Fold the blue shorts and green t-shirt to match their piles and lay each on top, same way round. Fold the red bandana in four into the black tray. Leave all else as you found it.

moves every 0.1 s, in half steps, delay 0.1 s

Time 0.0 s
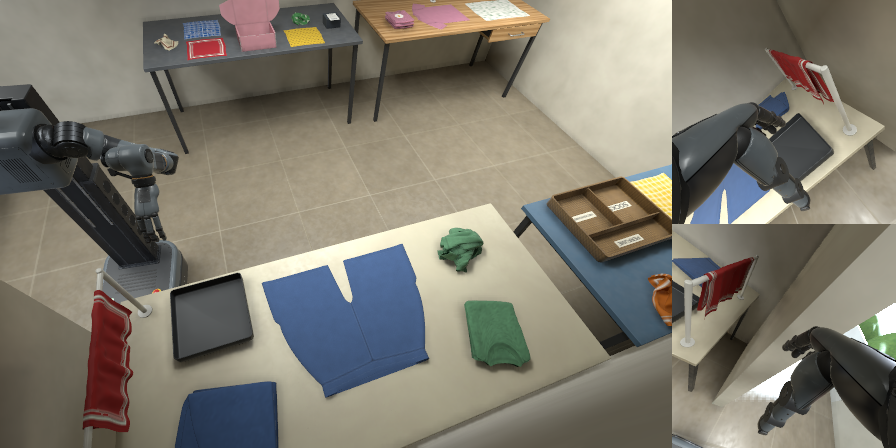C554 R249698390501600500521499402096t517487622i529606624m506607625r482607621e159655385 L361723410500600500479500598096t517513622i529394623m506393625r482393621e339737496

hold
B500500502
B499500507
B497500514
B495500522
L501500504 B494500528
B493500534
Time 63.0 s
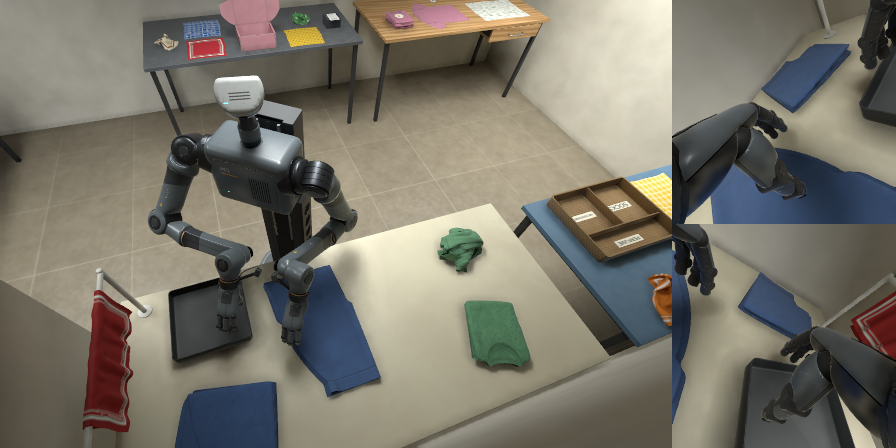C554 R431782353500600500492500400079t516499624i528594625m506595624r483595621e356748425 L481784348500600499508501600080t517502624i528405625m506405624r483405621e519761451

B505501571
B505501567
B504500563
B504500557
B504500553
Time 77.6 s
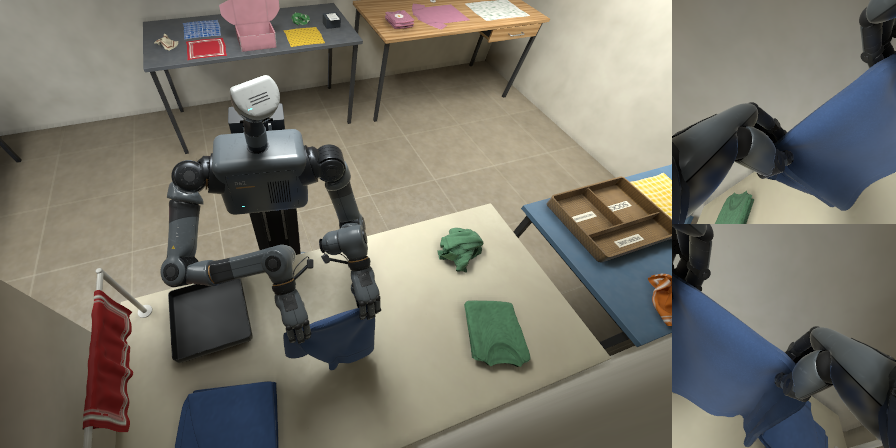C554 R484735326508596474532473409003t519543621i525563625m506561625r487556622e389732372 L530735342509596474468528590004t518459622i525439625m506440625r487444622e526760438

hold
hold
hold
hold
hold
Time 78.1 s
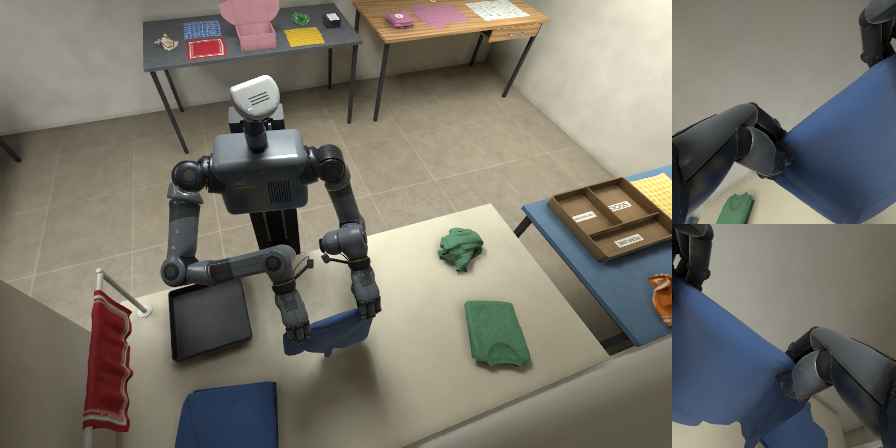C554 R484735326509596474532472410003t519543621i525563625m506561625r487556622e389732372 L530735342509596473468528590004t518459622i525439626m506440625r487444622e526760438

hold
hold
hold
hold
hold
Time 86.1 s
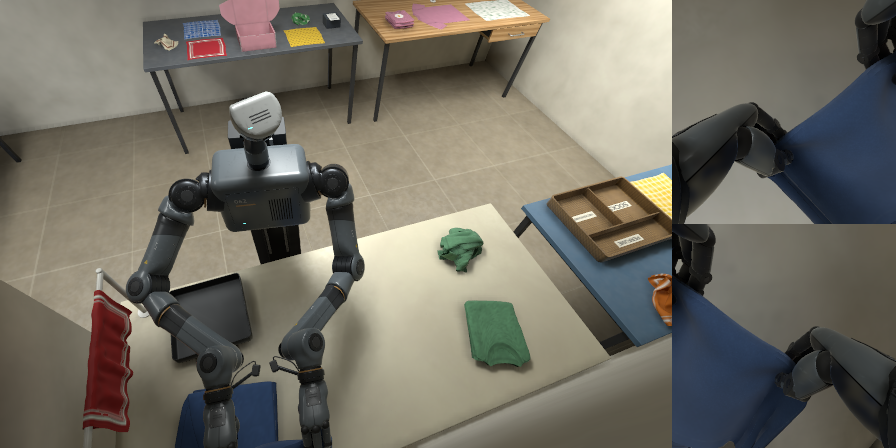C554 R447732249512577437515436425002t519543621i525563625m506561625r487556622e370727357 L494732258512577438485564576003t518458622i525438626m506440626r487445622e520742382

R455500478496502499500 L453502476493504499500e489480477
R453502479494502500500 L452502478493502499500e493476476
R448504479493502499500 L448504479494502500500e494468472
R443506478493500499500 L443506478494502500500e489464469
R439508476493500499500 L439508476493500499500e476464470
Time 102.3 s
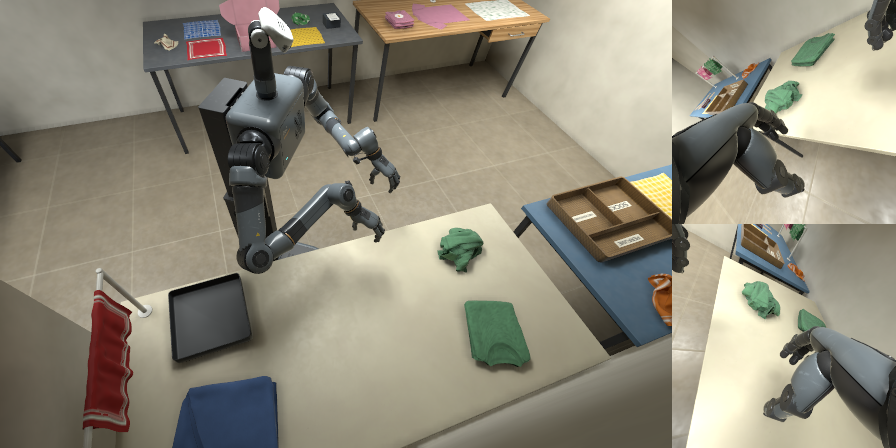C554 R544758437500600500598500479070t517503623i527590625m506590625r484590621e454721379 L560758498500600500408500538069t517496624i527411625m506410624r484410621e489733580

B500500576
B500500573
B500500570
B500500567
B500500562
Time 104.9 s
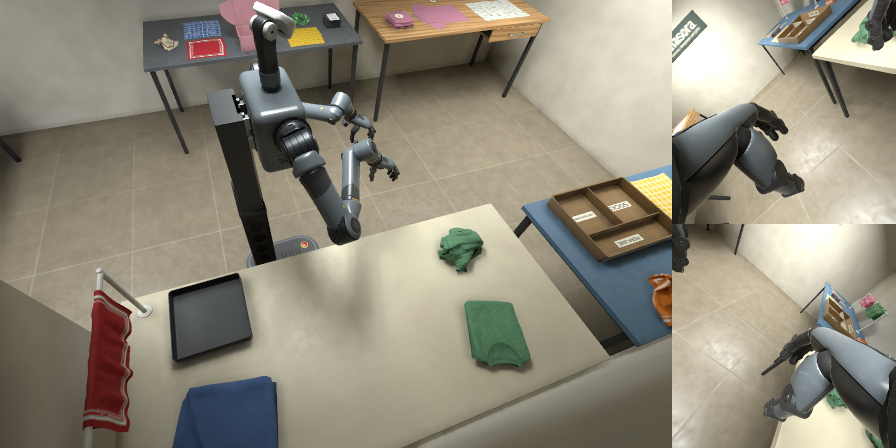C554 R564758504500600501594499535070t517503623i527590625m506590625r484590621e521721408 L544757565501600500402501482069t517496624i527411625m506410624r484410621e443733596

B544500500
B550500500
B556500500
B560500500
B564500500
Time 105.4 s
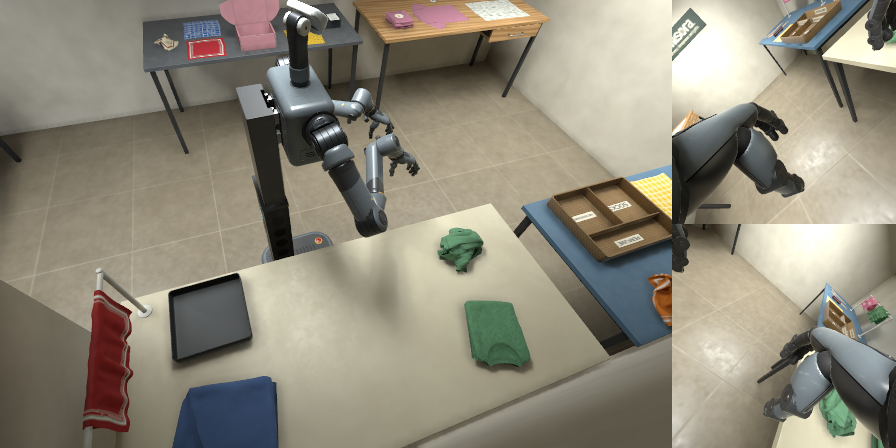C554 R590758513500600501594499535070t517503623i527590625m506590625r484590621e548721418 L570758574501600500402501482069t517496624i527411625m506410624r484410621e470733606

B566500500
B569500501
B569500501
B569500500
B568500500
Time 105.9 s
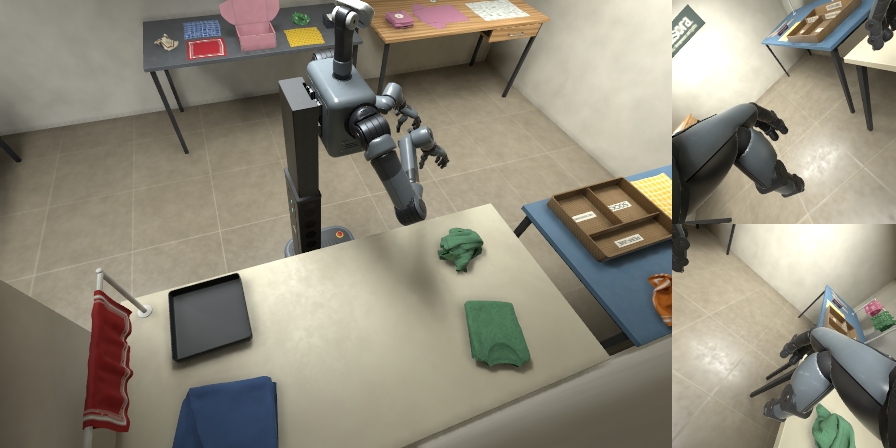C554 R625758527500600501594500535070t517503623i527590625m506590625r484590621e584721431 L606758587500600500402500482069t517496624i527411625m506410624r484410621e505733619

B566500500
B563500500
B559500500
B555500500
B550500500
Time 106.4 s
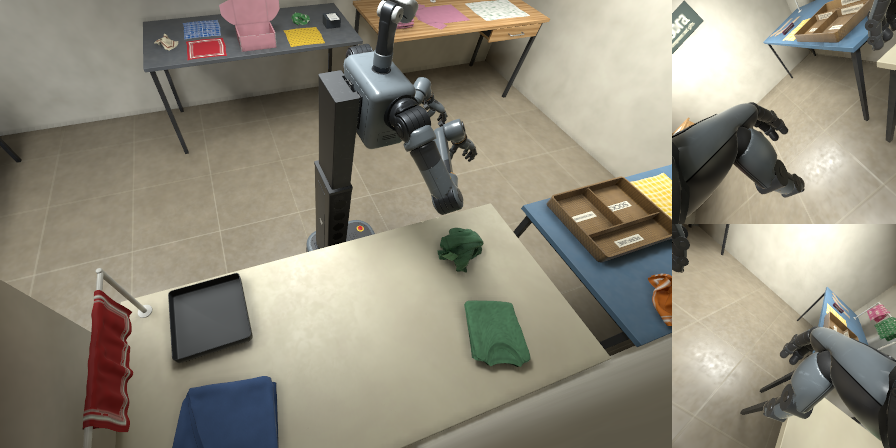C554 R659758539500600500594500535070t517503623i527590625m506590625r484590621e616721443 L639758599500600500402500482069t517496624i527411625m506410624r484410621e537733631

B543500500
B536500500
B529500500
B522500500
B514500500
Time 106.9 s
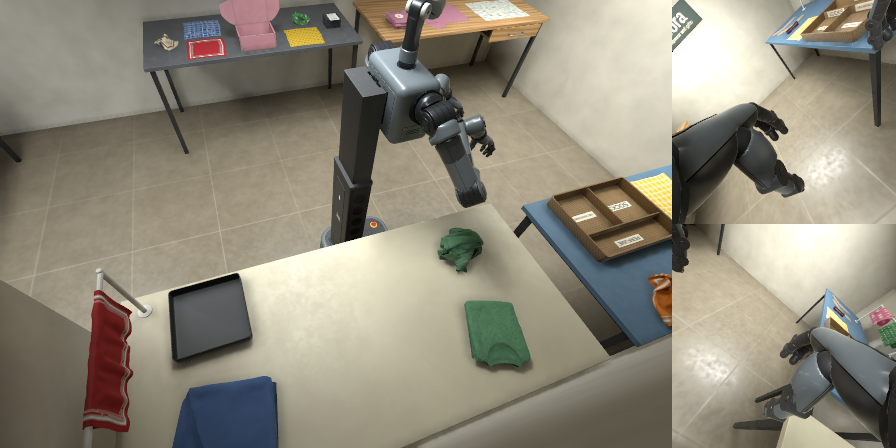C554 R678758546500600500594500535070t517503623i527590625m506590625r484590621e634721449 L659758607500600500402500482069t517496624i527411625m506410624r484410621e555733638

hold
hold
hold
hold
hold
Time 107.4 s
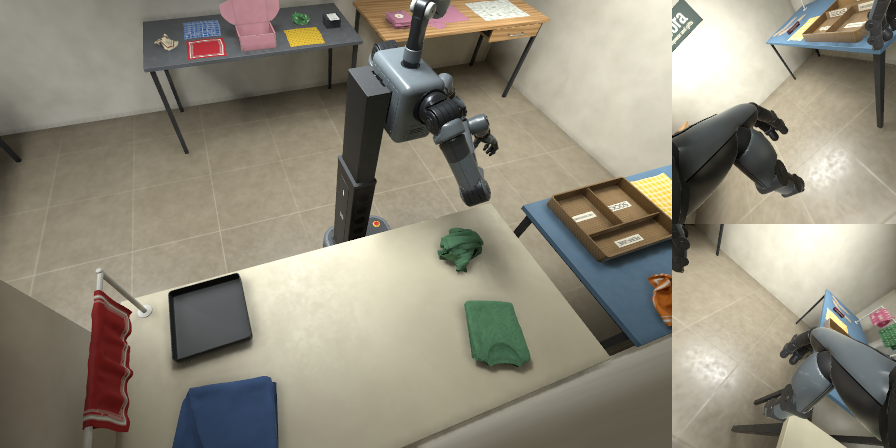C554 R680758547500600501594499535070t517503623i527590625m506590625r484590621e635721450 L660758607501600500402501482069t517496624i527411625m506410624r484410621e556733638

hold
B500500498
B500500493
B500500484
B500500474
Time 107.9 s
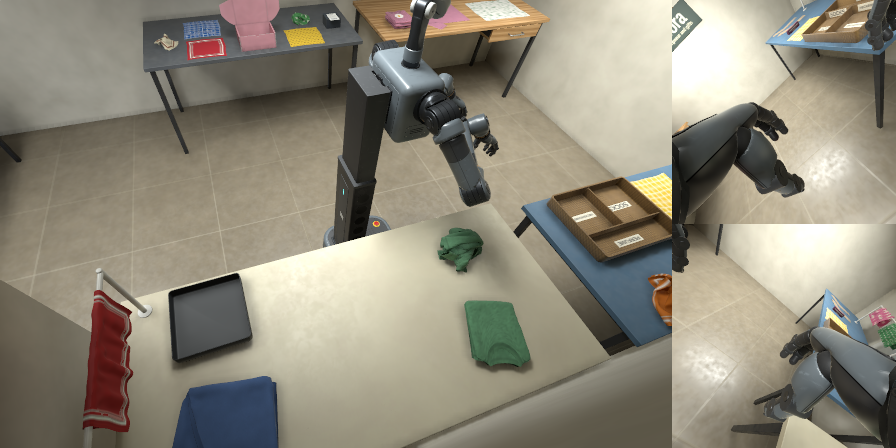C554 R680758545500600500594500534070t517503623i527590625m506590625r484590621e633721448 L661758606500600500401500483069t517496624i527411625m506410624r484410621e558733638

B500500466
L503500497 B500500458
R500500497 B500500451
B500500444
B500500439
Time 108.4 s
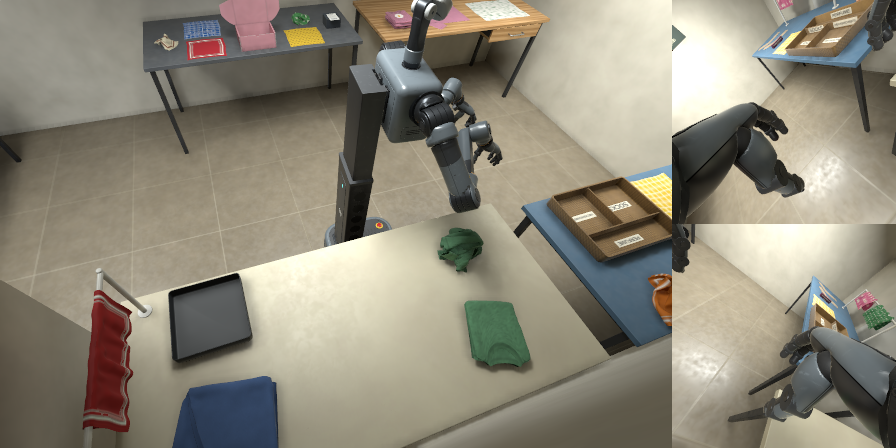C554 R680758527500600500598500519070t517503623i527590625m506590625r484590621e617721437 L671758590500600500400500499069t517496624i527411625m506410624r484410621e575733637

B500500434
B500500429
L500500497 B500500424
R499500499 B500500421
B500500420
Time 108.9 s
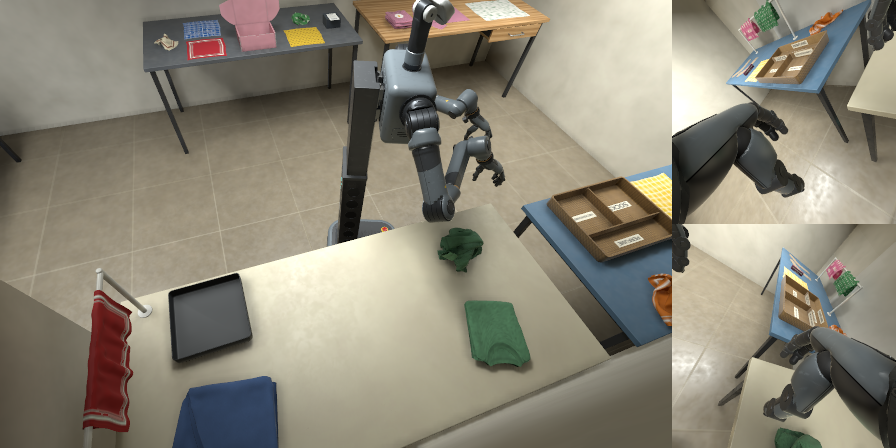C554 R673758496500600500600500492070t517503623i527590625m506590625r484590621e587721426 L681758559500600500403500525069t517496624i527411625m506410624r484410621e602733630

B500500419
B500500419
B500500420
B500500422
B500500424
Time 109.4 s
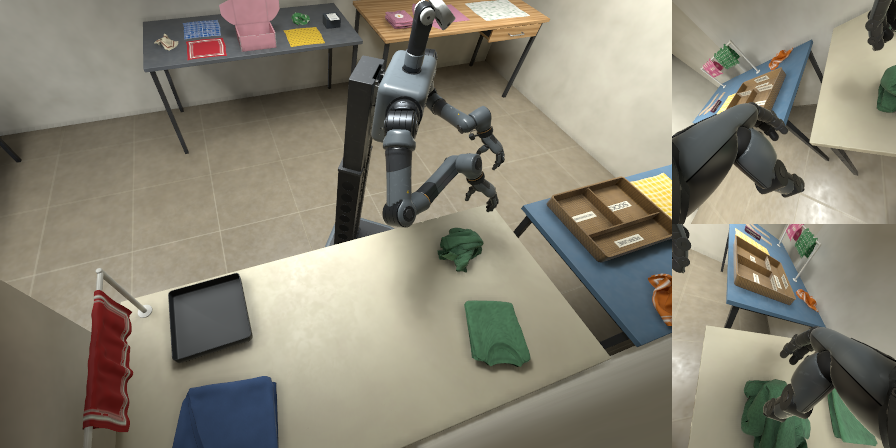C554 R655758464500600500593500462070t517503623i527590625m506590625r484590621e552721424 L682758522500600500415500553069t517496624i527411625m506410624r484410621e628733613

B500500428
B500500433
B500500439
B500500446
B500500453
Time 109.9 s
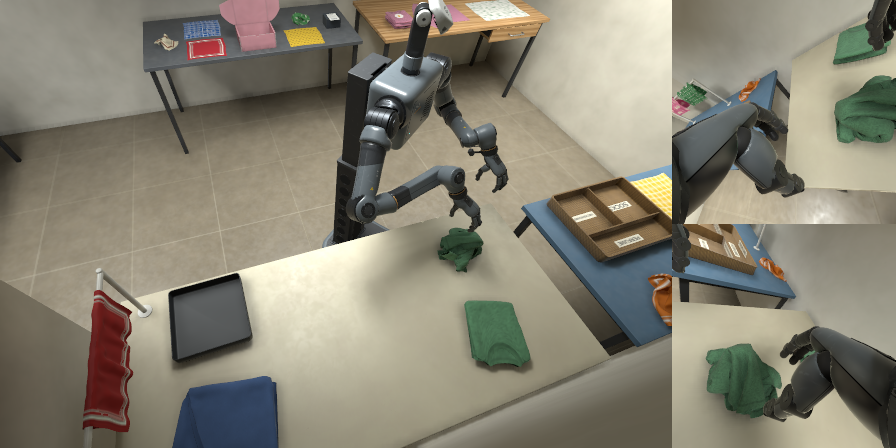C554 R633758443501600500580500440070t517503623i527590625m506590625r484590621e524721430 L673758491500600500432500573069t517496624i527411625m506410624r484410621e645733594

L501500501 B500500460
B500500468
R501500501 L500500503 B500500476
L501500504 B500500485
R503498503 B500500493
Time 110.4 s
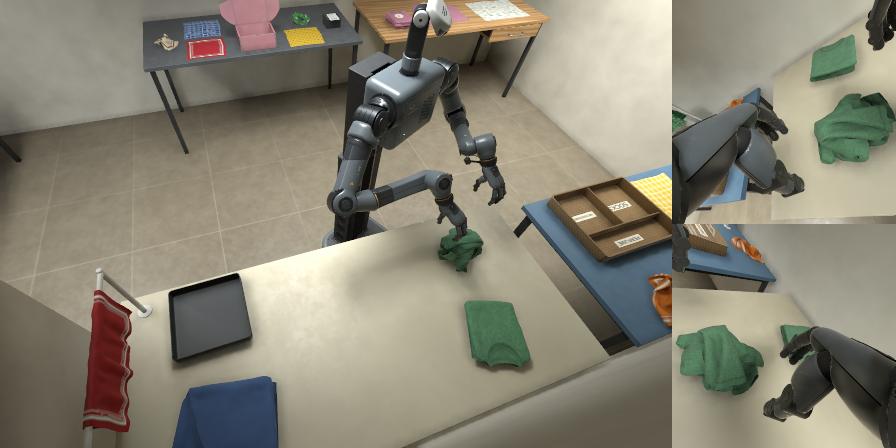C554 R620758434501600500571500430070t517503623i527590625m506590625r484590621e512721435 L667758478500600500442500582069t517496624i527411625m506410624r484410621e651733585

hold
hold
hold
hold
Li500499500
Lt500503500i500496500m500509498r500504500
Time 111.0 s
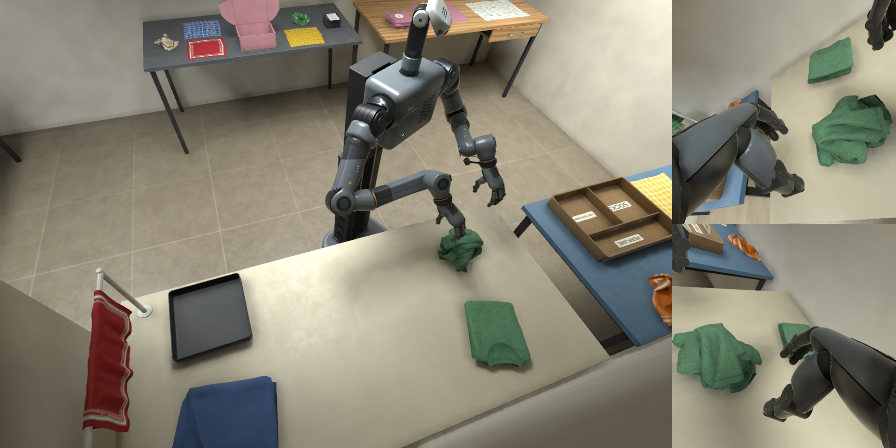C554 R619758434501600500571500429070t517503623i527590625m506590625r484590621e512721435 L666758477500600500443500582070t517496624i527410625m506410624r484410621e651733585

Lt500509500i501491500m500527487r502522494
Lt500514499i501487499m500542466r503544474
Lt500513498i501488499m500534459r503543456
Lm500519468r501527454
Lt500504499r500508470
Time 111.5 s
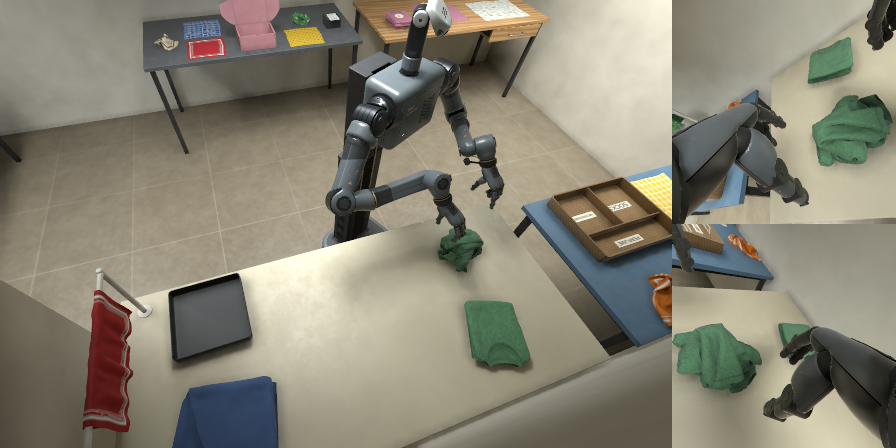C554 R620758434501600500571500429070t517503623i527590625m506590625r484590621e513721435 L666758477500600500443500582070t517511622i529395624m506454584r487458580e651733585

Lm500502493
Lm500501495r500500496
hold
Rt500498500i500502500m500502500r500502500 L500500497500504500500t500496501i499509501
R500500500500502500500 L501500496500510500500t501490502i499514502m500500499
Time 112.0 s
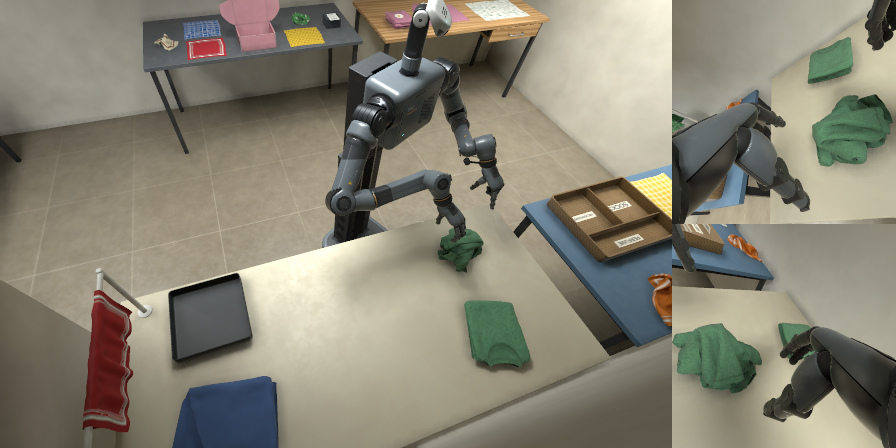C554 R620758434501600500571500429070t517503623i528590625m506590625r484590621e513721435 L666758477500600500444500583069t516512622i529397624m506456576r487459567e651733585

R501500499500504500500 L503500494500518500500t500489502i498515501
R504502499500506500500 L504502490500528500500t500488501i499512500
R504502499500506500500 L504504487500534500500t500488500i499510500
R504504499500506500500 L503506489500534500500t500490500i499510500
R504506499500506500500 L503506489500534500500t500490500i500504500
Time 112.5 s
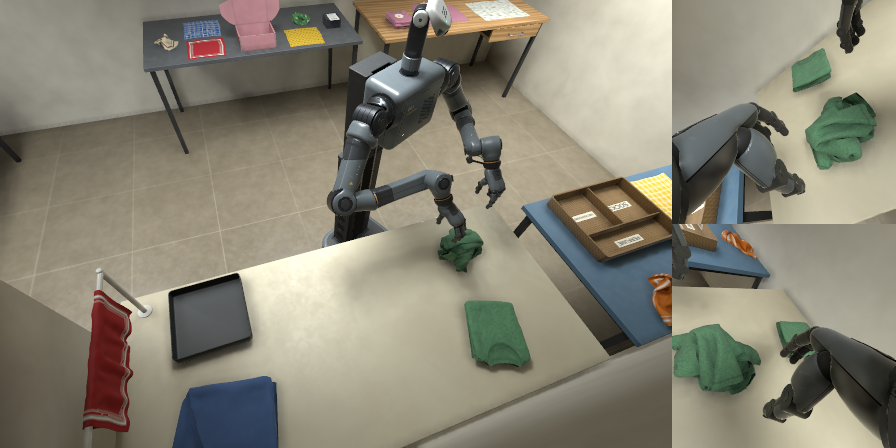C554 R620758434501600500567500426073t517502623i528591625m506592625r483592621e514722435 L667759474500600500467500594041t517494624i527417625m506456575r487460567e657729585

R504506499500506500500 L504508490499534501500t500491500i500504500
R504506499500506500500 L504510490499536501500t500495500i499506499m500500499r500500499
R504508499500508500500 L504512490500536500500t500503500i500501500m500500499r500501500
R504510499500508500500 L504514490500534500500t500499500i500501500m500501500
R504510499499506501500 L503514491499534501500t500497500i500505500m500500501
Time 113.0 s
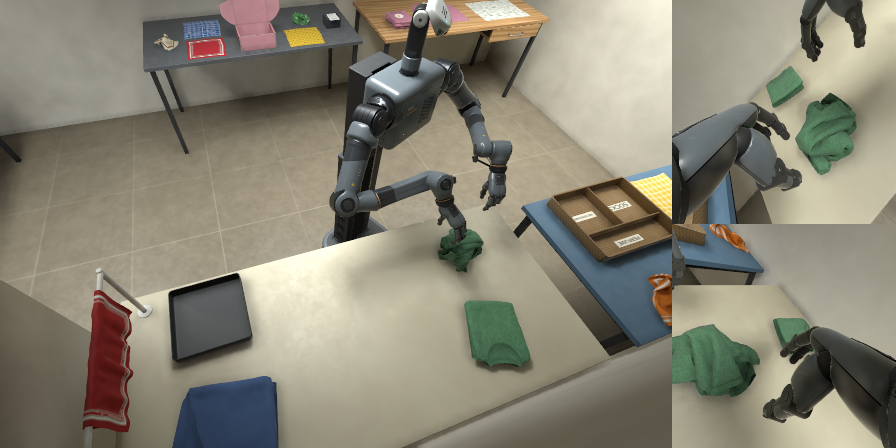C554 R621761433500600500562500422073t517502623i528591625m506592625r483592621e517725437 L668762471500600500501500600034t517489624i526422625m506456574r487460567e664723584

R506510500500506500500 L503514491499534501500t501481497i499519496m500500498r500500498
R506512500500506500500 L503514491500534500500t500499500i500499500m500499500r500499500
R501512499500506500500 L501516493500534500500t500502500
R501512499500506500500 L501518493500534500500
R503514500500506500500 L501518493500534500500m500500501
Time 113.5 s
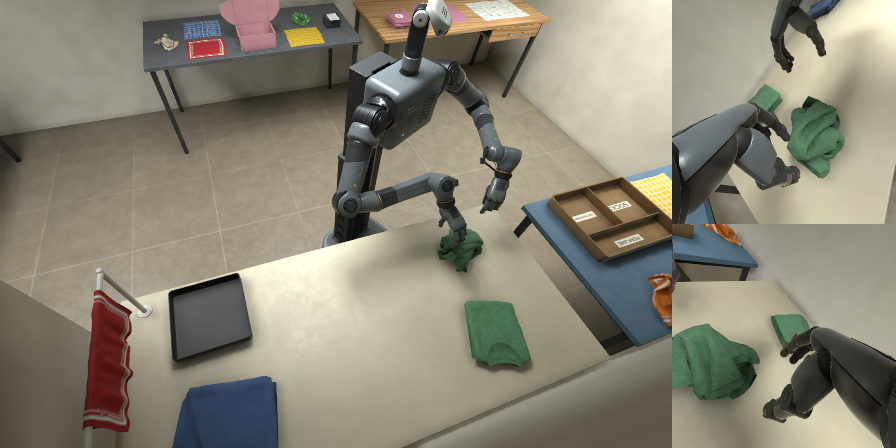C554 R623764433500600500557500418073t517502623i528591625m506592625r483592621e519727438 L669766469500600500533500594029t517485624i526423625m506456575r487459567e670718579

R504514499500506500500 L501520493500536500500i500499500
R504514499500508500500 L501520493500536500500
R503514500500508500500 L501520493500534500500
R503516500500506500500 L500520494500534500500
R503516500500506500500 L500520494500534500500
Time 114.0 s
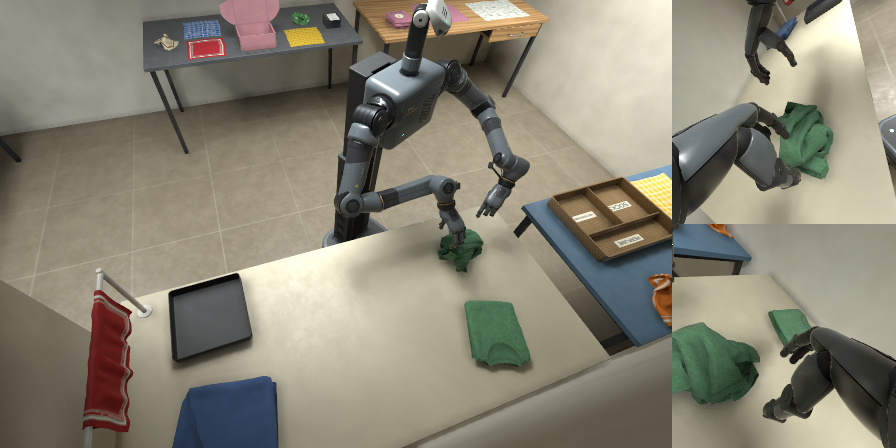C554 R624768433500600500552500414073t517502623i528591625m506592625r483592621e521729440 L669772467500600500563500578030t517485624i526422625m506456575r487459567e673716571

R503514500500506500500 L501520496500534500500
R503514500500508500500 L500522497500536500500
R504518499499510501500 L500524497500536500500
R504520499500510500500 L499526496500534500500
R503522500500510500500 L499530496500534500500
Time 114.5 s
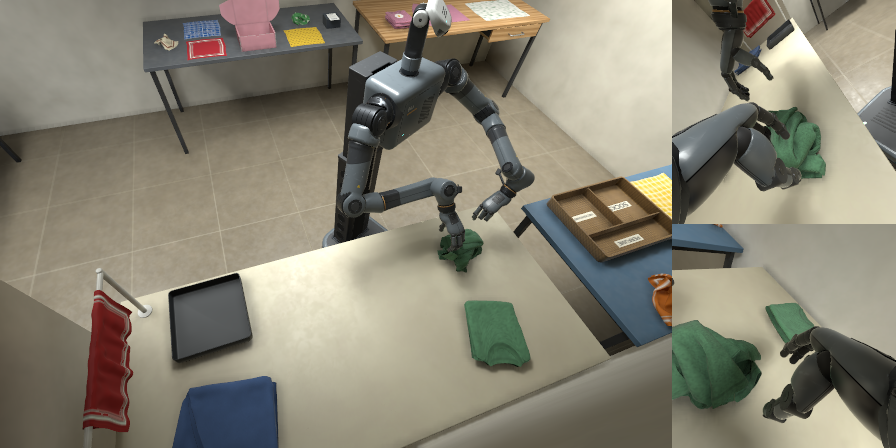C554 R625773433500600500545500411073t517502623i528591625m506592625r483592621e523731442 L669778466500600500585500553030t517485624i526422625m506456575r487459567e674716561

R501526501500512500500e509506506 L499532496500534500500
R503526500499512499500 L497534497500534500500
R504528499499510499500 L497538497500534500500
R503528500500510500500 L497536497500532497500
R501520501500508500500 L497526497500524497500
